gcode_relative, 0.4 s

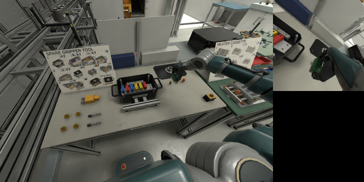R 491 -417 988, 0 1 -100, 100 -8 0, 34, tips 15 13 124, 14 78 125, 6 45 63, -10 43 56, -22 42 51. Base. Head -17 52. Camera 124 -28 1424, 59 -18 -79, -29 -96 0

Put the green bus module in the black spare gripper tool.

G91 G1 X26.3 Y89.5 Z-0.6 A0.2 B0.0 C0.0 S18.4
